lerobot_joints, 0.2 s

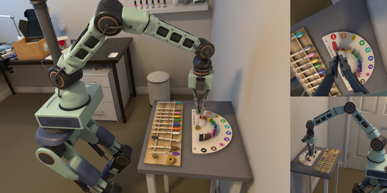R joints 17 45 31 83 -25 59 -61, 601 30 74, 0 0 -100, 99 -16 0, 7. Torso joints 294. Base. Camera 549 -745 648, -20 82 -54, 98 17 -10
{"j1.pos": 16.7, "j2.pos": 44.5, "j3.pos": 30.9, "j4.pos": 82.8, "j5.pos": -24.9, "j6.pos": 59.4, "j7.pos": -61.3, "grip.pos": 5, "t1.pos": 293.9, "forward.pos": 0.0, "left.pos": 0.0, "turn_left.pos": 0.0}

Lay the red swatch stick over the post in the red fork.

{"j1.pos": 16.7, "j2.pos": 45.1, "j3.pos": 30.8, "j4.pos": 82.9, "j5.pos": -25.0, "j6.pos": 59.1, "j7.pos": -61.6, "grip.pos": 0, "t1.pos": 293.9, "forward.pos": -0.1, "left.pos": 0.0, "turn_left.pos": 0.0}
